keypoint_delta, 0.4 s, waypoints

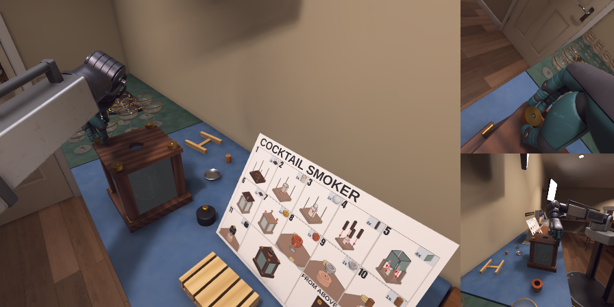R -378 376 640, 0 100 0, -82 0 57, 25, tips 15 25 122, 24 65 123, 6 66 123, -9 32 78, -18 32 70. Base. Camera 1457, -1 56 83, 100 2 0

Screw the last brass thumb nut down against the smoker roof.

R500501501476499502525499495t502518495i499493498m500493498r500499497l501499496 B500500500
